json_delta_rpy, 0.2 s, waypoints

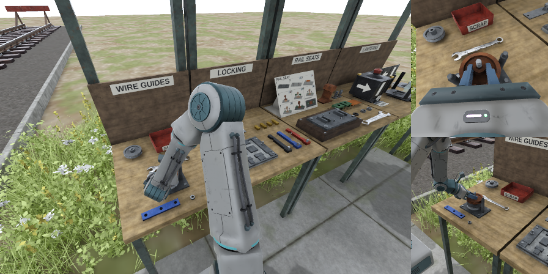R 564 4 895, 76 -31 -57, -38 -93 0, 29. Base. Camera 1 109 1504, 70 -38 -60, -48 -88 0

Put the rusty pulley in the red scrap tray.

{"arm": {"position": {"x": -0.6, "y": 0.4, "z": 40.0}, "rotation": {"roll": 0.0, "pitch": -0.1, "yaw": 0.0}, "grip": 0.00}, "base": {"forward": 0.1, "left": 0.0, "turn_left": 0.0}}
